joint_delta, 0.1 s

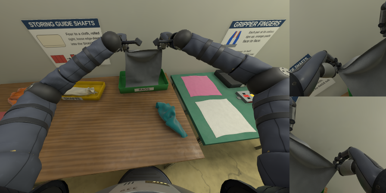R joints 93 32 -81 84 38 -50 58, 748 -98 1122, 53 13 -84, 82 16 55, 0, tips 18 47 122, 26 56 126, 5 53 125, -13 49 122, -28 51 109. L joints 79 28 -62 91 22 -73 58, 725 113 1122, 54 -1 -84, -84 -3 -54, 0, tips 16 -57 117, 25 -46 124, 3 -51 125, -12 -47 122, -27 -49 110. Torso joints 656. Base. Head 0 48. Camera 129 0 1366, 67 0 -74, 0 -100 0

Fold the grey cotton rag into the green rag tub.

R503472480438536524472500t501523488i494483492m500494496r500500500l500500500 L495486496451511527485500t503488493i495510495m501508496r500500500l500500500 B500500500
